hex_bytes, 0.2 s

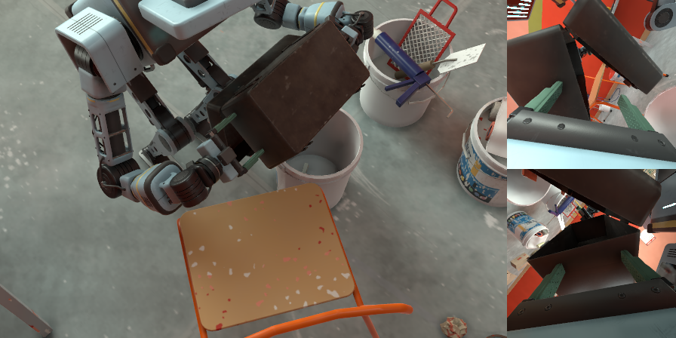R -33 1237 797, 63 11 77, -60 -56 57, 104. L 203 1368 1135, -61 -6 -79, -14 99 3, 103. Camera 1975, -1 87 49, 100 1 0

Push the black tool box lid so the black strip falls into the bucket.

7B77B27E67E88188B90C08267B08127DF8396470C6
